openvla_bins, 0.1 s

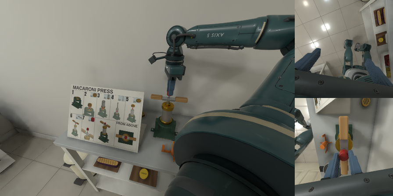R 102 -31 445, 0 85 53, 0 -53 85, 23. L -394 99 -18, 0 85 53, 71 -38 60, 110. Base. Head -45 32. Camera 490, 0 -85 -53

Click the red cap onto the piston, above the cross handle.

127 130 129 128 128 128 1 128 128 128 128 128 128 255 128 128 128 128 128
